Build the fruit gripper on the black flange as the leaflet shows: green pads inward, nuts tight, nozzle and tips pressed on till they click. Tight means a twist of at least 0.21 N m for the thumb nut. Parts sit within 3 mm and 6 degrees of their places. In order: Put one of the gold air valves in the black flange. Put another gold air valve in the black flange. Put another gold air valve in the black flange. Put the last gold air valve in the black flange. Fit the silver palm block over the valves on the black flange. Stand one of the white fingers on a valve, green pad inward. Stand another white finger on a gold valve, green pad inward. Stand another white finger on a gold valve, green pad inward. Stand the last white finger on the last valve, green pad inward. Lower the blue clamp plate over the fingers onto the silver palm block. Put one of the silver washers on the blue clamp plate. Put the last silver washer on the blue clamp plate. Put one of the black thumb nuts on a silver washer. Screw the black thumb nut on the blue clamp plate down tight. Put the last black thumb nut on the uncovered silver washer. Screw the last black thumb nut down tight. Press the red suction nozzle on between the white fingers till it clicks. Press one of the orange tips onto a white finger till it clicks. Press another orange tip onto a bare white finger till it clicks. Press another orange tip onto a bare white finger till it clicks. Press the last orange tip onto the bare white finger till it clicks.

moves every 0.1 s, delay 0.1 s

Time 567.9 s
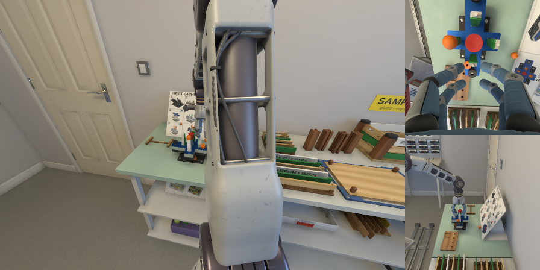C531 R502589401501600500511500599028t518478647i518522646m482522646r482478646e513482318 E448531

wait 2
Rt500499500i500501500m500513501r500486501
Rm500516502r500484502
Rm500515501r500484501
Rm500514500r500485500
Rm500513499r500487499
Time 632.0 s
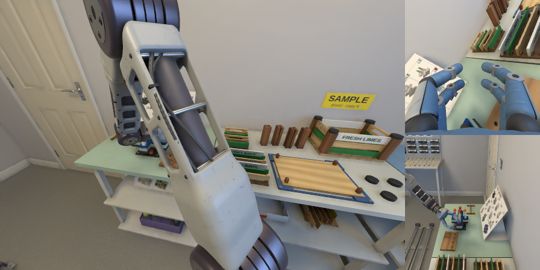C531 R474587401562532571549556433034t518475646i518524646m482525646r482476646e475491316 E448531

R465506495496474479500
R463508493496474479500
R461511491497474479500
R460514488497474479500
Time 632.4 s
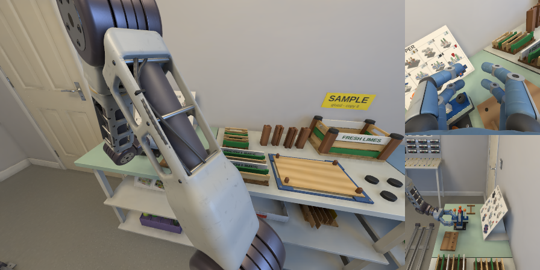C531 R460589399543522587580535451034t518475646i518524646m482525646r482476646e470493314 E448531

R459518486498474480500
R459521483498475481500
R461525483499476482500
R467527485499479485500
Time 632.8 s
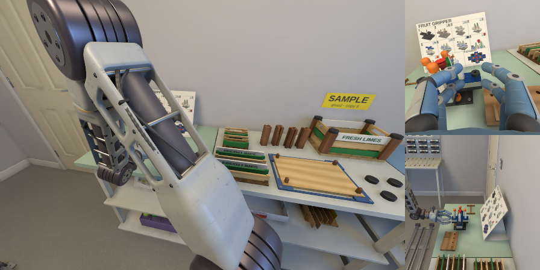C531 R441598392512515598599505488034t518475646i518524646m482525646r482476646e460499313 E448531

R474530488499483488500
R483528492499488492500
R490525496499492495500
R496519500499495498500
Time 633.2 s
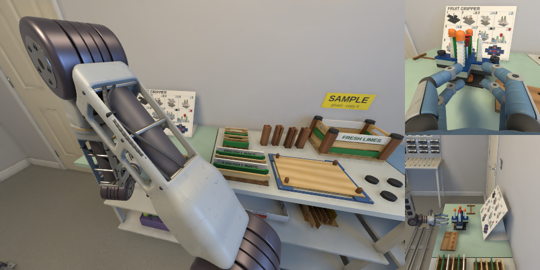C531 R432608388496515599600493505034t518475646i518524646m482525646r482476646e453505315 E448531

R498514501
R500507501
hold
hold
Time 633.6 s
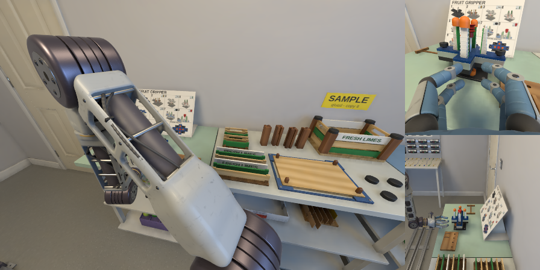C531 R432613388493516598599492508034t518475646i518524646m482525646r482476646e450510317 E448531

hold
Rt501478501i500514501
Rt501473501i500517502
Ri500517501
Rt500478497i500517500
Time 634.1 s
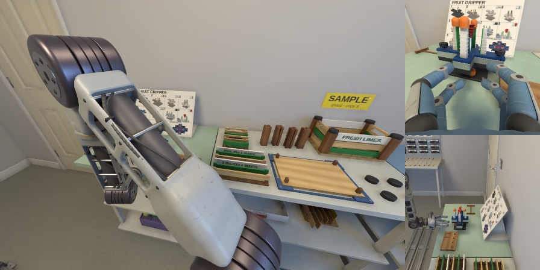C531 R432613388493516598599492508068t519454647i518537648m482525646r482476646e450510317 E448531

Rt500477495i500517499
Rt500480495i500517498
Rt500486497i500517497
Rt500491498i500517496
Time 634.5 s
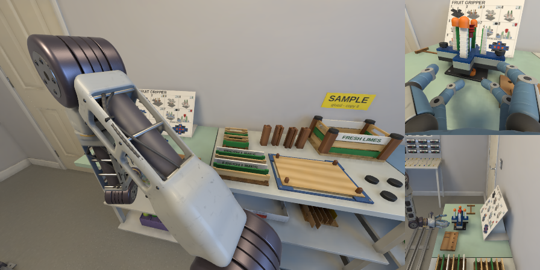C531 R432613388493516598599492508115t519427642i518558647m482525646r482476646e450510317 E448531

Rt500493498i500517495
Rt500492498i500517494
Rt500493498i500514495
Rt500494498i500510496
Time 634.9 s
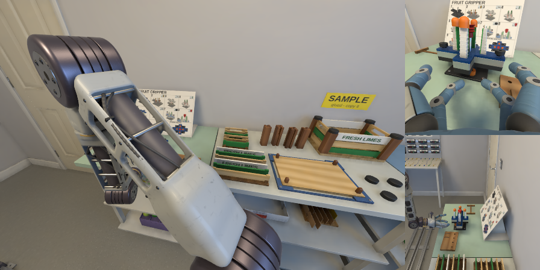C531 R432613388493516598599492508126t519417640i518578641m482525646r482476646e450510317 E448531

Rt500509507i500494505
Rt500503504i500500502
Rt500493497i500507497
Rt500482489i500513493
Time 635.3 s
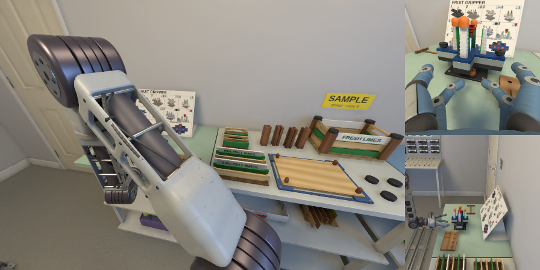C531 R432613388493516598599492508126t519418643i518581642m482525646r482476646e450510317 E448531

Rt500483489i500512494
Rt500489492i500508496
Rt500493494i500506497
Rt500494495i500506496
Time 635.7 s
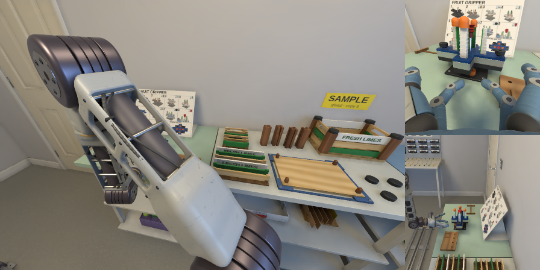C531 R432613388493516598599492508126t519400631i518593635m482525646r482476646e450510317 E448531

Rt500497497
Rt499500500i500505497
Rt500502501
Rt500503502i500503498
Rt500502501i500504497
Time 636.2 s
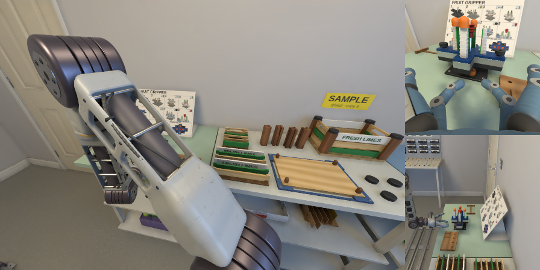C531 R432613388493516598599492508126t519400630i518601630m482525646r482476646e450510317 E448531

R500501501
R500506505
R499512509t500501501
R499514512
R499512513
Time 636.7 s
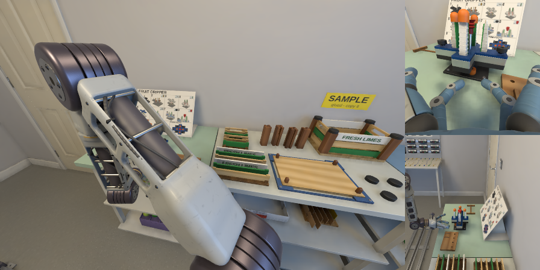C531 R432616390493516598599492508126t518400630i518604628m482525646r482476646e449512319 E448531

R499508513500500499500t500499499
R499504511t500499499
hold
Rt500501500
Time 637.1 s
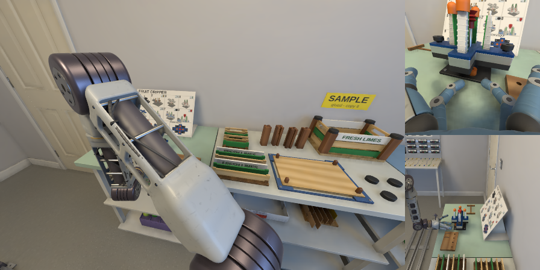C531 R431619395494516598599491508126t518400630i518604628m482525646r482476646e449516324 E448531

R500500500
Rt500501501
hold
hold
hold
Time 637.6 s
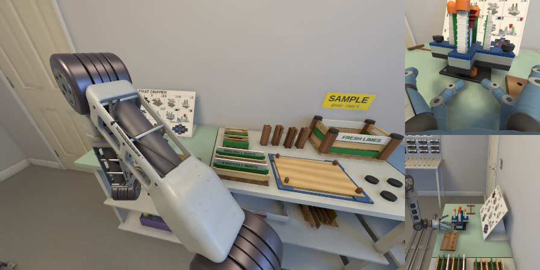C531 R431619395494516598599491508126t518401631i518604628m482525646r482476646e449516324 E448531

R500500505
R500500510
R499500514
R499500514
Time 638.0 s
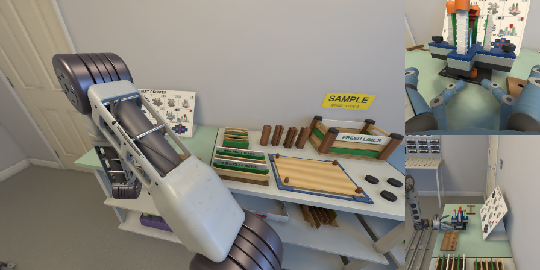C531 R431619397494516598599491508126t518401631i518604628m482525646r482476646e449516325 E448531

R499500512
R500500510
R500500508
R500500507
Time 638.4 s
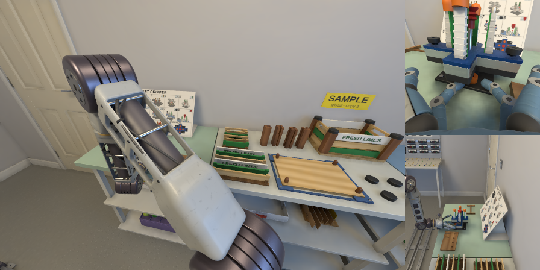C531 R431619402494516598599491508126t518401631i518604628m482525646r482476646e451516328 E448531

hold
hold
hold
hold
Rm500491500r500509500
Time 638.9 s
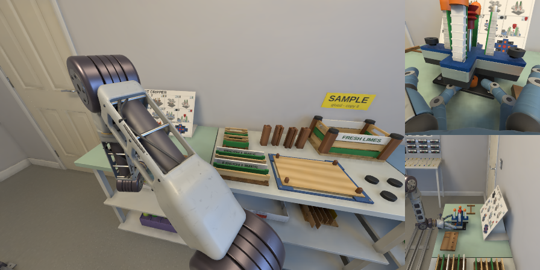C531 R431619404494516598599491508126t518401631i518604628m482525646r482476646e451517329 E448531

Rm500492501r500507502
Rm500492501r500507501
Rm500491500r500509500
Rm500491499
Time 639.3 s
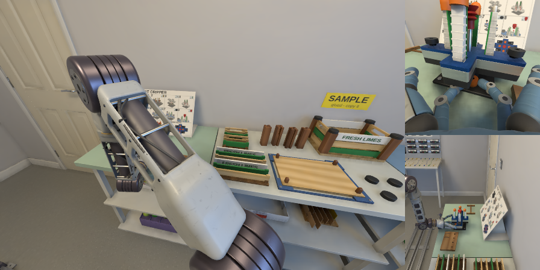C531 R431619404494516598599491508126t518401631i518604628m482517648r482483648e451517329 E448531

Rm500489498r500511498
Rm500488497r500512497
hold
hold
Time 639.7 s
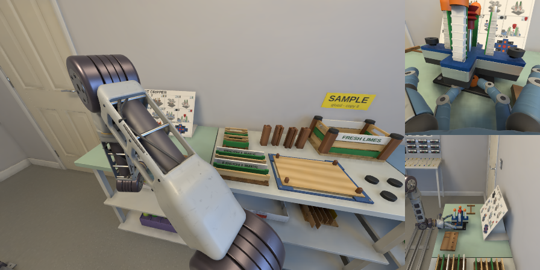C531 R431619404494516598599491508126t518401631i518604628m482516649r482485649e451517329 E448531

R500500498
R500500495
R500500491
R501500489
R501499486
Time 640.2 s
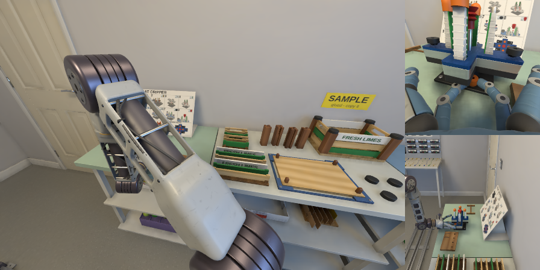C531 R431619402494516598599491508126t518401631i518604628m482516649r482484649e451516328 E448531

R501499483
R500498479
R501498477
R501498480
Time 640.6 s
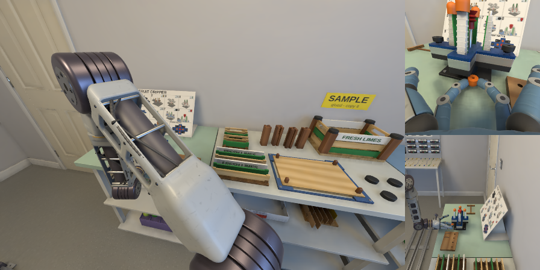C531 R431619395493516598599491508126t518401631i518604628m482516649r482484649e449515324 E448531

R501499486
R500500493
hold
R500500500
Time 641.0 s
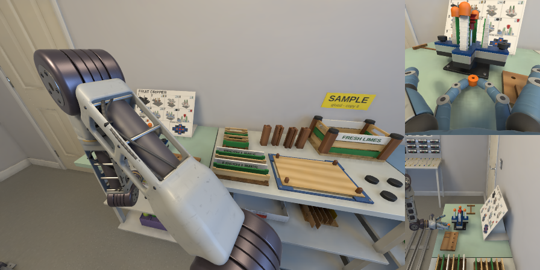C531 R431618389493516598599491508126t518401631i518604628m482516649r482484649e447514320 E448531

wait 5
R499500500
hold
hold
hold
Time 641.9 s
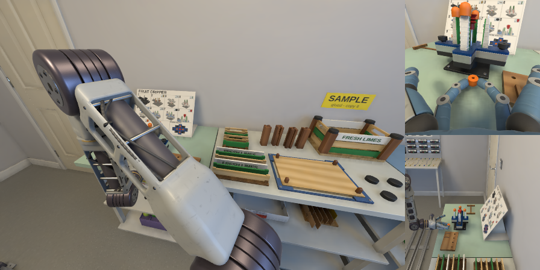C531 R431618389494516598599491508126t518401631i518604628m482516649r482484649e447514319 E448531

Rt500526514i500491507
Rt500526515i500485512
Rt500527513i500485511
Rt500526508i500484510
Rt500521505i500484509
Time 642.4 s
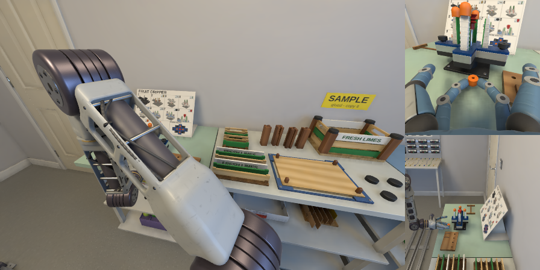C531 R431618389494516598599491508126t518429647i518590639m482516649r482484649e447514320 E448531

Rt500517502i500483508
Rt500513499i500483507
Rt500512498i500485505
Rt500512497i500488503
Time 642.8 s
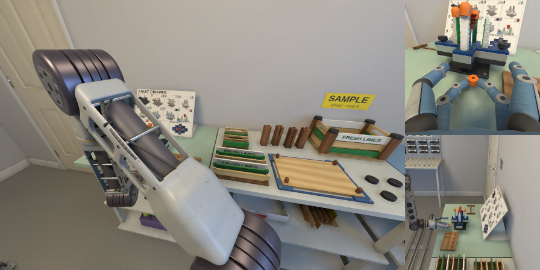C531 R431618389494516598599491508107t518451650i518573647m482516649r482484649e447514320 E448531

Rt500509497i500490502
hold
hold
Ri500505497
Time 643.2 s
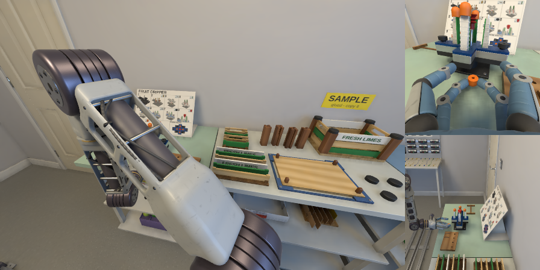C531 R431618389494516598599491508080t518464646i518559651m482516649r482484649e447514320 E448531

Ri500494500
Ri500493500
Ri500489501
Ri500491500
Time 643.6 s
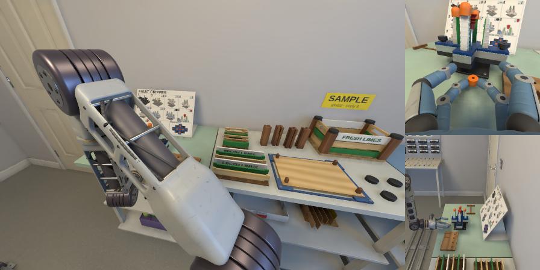C531 R431618389494516598599491508076t518464646i518556650m482516649r482484649e447514319 E448531

Ri500493499
Ri500494499
hold
hold
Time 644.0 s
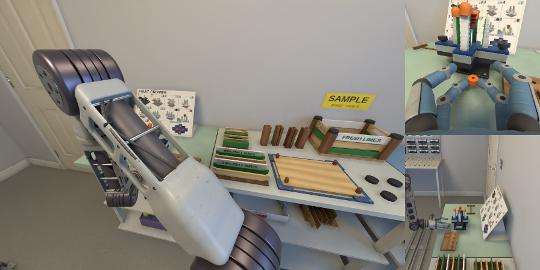C531 R431618389494516598599491508065t518464646i518545649m482516649r482484649e447514319 E448531

hold
R500491498500501501500
R500482497500502502500
R502469497500504505500
R507462499500508509500
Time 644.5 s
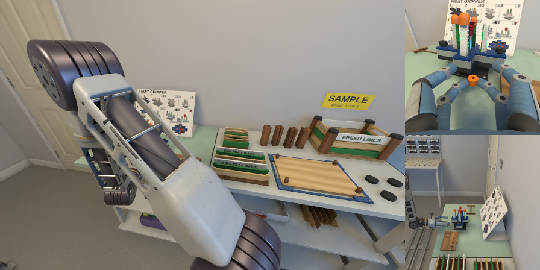C531 R431613388495516599600493506065t518464646i518545649m482516649r482484649e449511318 E448531

R515456502501514516500
R521457507502518522500
R526463511503520525500
R527470512504521526500
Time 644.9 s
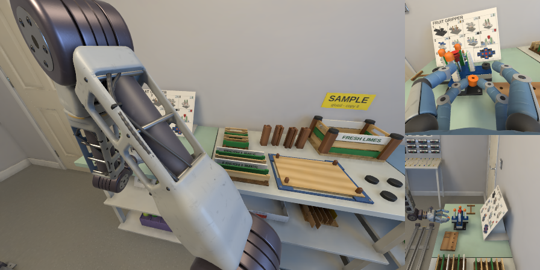C531 R438596390511516598597518486065t518464646i518545649m482516649r482484649e459499311 E448531

R527476512505521527500
R527480512505521527500
R527484512506521526500
R526487512507521525500
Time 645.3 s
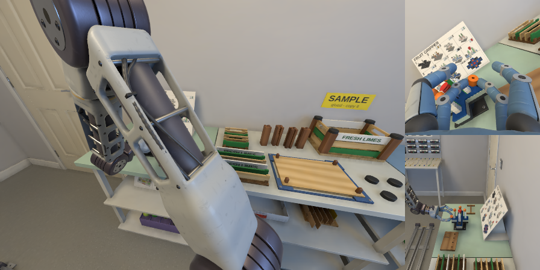C531 R450587395533519592576553462065t518464646i518545649m482516649r482484649e467493310 E448531

R525490512508521525500
R525492511508521525500
R523494511509521525500
R522496510510521525500
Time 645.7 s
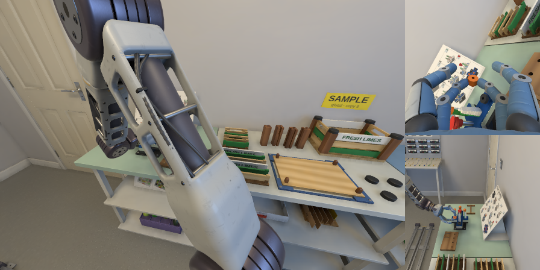C531 R461583399552525582538579452065t518464646i518545649m482516649r482484649e472491312 E448531

R521498510511521524500
R520498510511522523500
R518500510511522523500
R516501509512522523500
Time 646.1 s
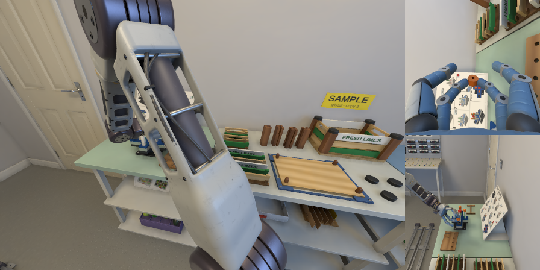C531 R471582404566535566489592462065t518464646i518545649m482516649r482484649e476491316 E448531

R514503509512521521500
R512503509511520519500
R510503508510518516500
R508503507508516514500
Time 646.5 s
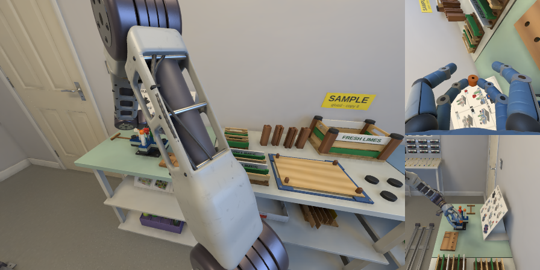C531 R476583407571545554458589482065t518464646i518545649m482516649r482484649e477492320 E448531

R505504505507513511500
R504502504506511509500
R503502503504508507500
R503501503503506505500
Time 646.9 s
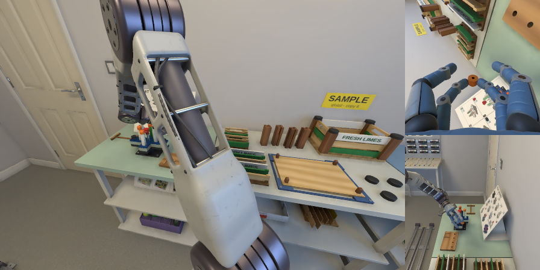C531 R478585409573551545443582499065t518464646i518545649m482516649r482484649e478493323 E448531

hold
hold
hold
R501501501502503503500
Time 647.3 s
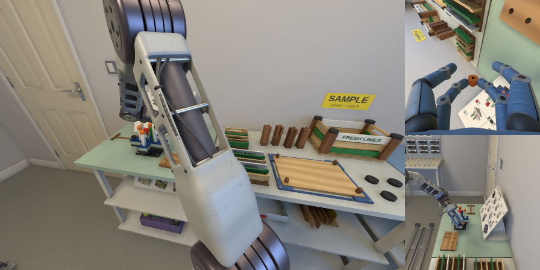C531 R478585409573552544441580503065t518464646i518545649m482516649r482484649e479493324 E448531

R502503503504508506500
R503504506507512509500
R503505507508516512500
R503506508510520514500
